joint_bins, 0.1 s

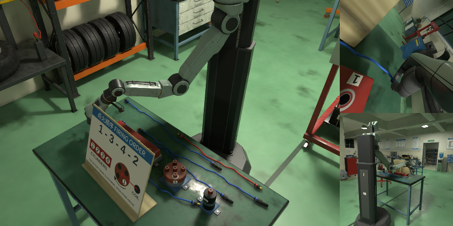R joints 40 34 76 -14 -69 -11, 600 -503 875, -19 -29 -94, 82 -58 2, 1, tips 19 43 147, 21 72 149, 8 54 76, -14 52 67. Torso joints 623. Base. Camera 1470 389 1920, -68 -35 -64, -45 90 -1

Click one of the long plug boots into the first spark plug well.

132 131 133 138 118 133 1 128 129 128 128 127 128 128 128 128 128 128 128 128 128 128 128
